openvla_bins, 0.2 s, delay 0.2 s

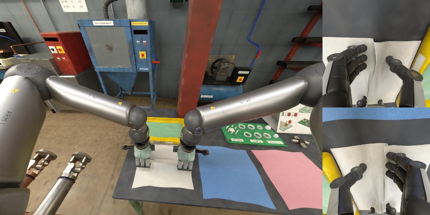R 111 273 555, 1 74 68, -7 67 -73, 40, tips 0 -30 145, 23 29 147, 0 28 146, -23 28 146. L -82 265 565, 1 74 67, 7 -67 74, 39, tips 0 30 145, 23 -28 146, 0 -27 146, -23 -28 146. Base. Head 6 37. Camera 562, 0 -79 -61

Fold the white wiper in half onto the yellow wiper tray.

128 128 128 128 128 128 80 128 128 128 128 128 128 128 128 128 128 128 128 128 128 129 119 128 128 81 128 128 128 128 128 128 128 128 128 128 128 128 128 128 128 128 128
